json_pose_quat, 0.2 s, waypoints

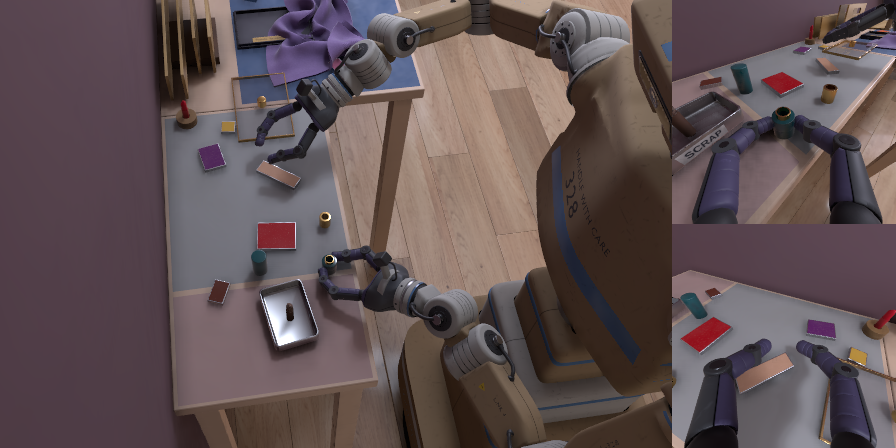R 541 -343 61, 82 35 -45, 39 -92 -1, 29, tips 0 -23 146, 0 22 147. L 456 -110 17, 69 -64 -34, -68 -73 0, 20, tips 0 18 145, 0 -19 146. Base. Camera 565 471 1103, -10 -52 -85, -99 15 3
{"right": {"position": [0.541, -0.343, 0.061], "rotation": [0.107, -0.836, -0.170, -0.511], "gripper": 0.029, "thumb": [0.000, -0.023, 0.146], "index": [0.000, 0.022, 0.147]}, "left": {"position": [0.456, -0.110, 0.017], "rotation": [0.210, 0.763, -0.299, 0.534], "gripper": 0.020, "thumb": [0.000, 0.018, 0.145], "index": [0.000, -0.019, 0.146]}, "base": [0.000, 0.000, 0.000]}

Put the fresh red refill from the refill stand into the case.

{"right": {"position": [0.568, -0.374, 0.065], "rotation": [0.064, -0.845, -0.101, -0.521], "thumb": [0.000, -0.024, 0.146]}, "left": {"position": [0.456, -0.110, 0.016], "rotation": [0.210, 0.763, -0.300, 0.533], "gripper": 0.006, "thumb": [0.000, 0.009, 0.141], "index": [0.000, -0.003, 0.140]}}
